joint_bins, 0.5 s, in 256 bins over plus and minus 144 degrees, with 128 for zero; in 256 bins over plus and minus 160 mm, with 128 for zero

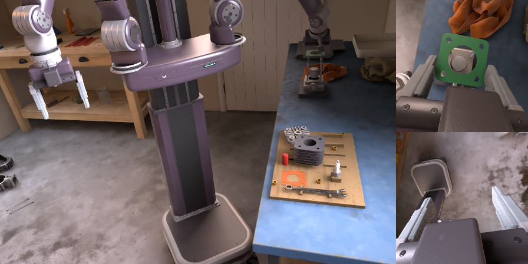R joints 42 8 12 116 0 44 -42, 301 -406 366, 0 0 -100, 0 -100 0, 94. L joints 80 7 81 56 -64 34 115, 20 626 204, -45 35 -82, 62 78 -1, 80. Torso joints 861. Base. Camera 1156 -324 706, -82 26 -51, 37 92 -13

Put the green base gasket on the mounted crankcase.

128 128 128 128 128 128 128 255 128 128 128 128 128 128 128 205 128 128 128 128
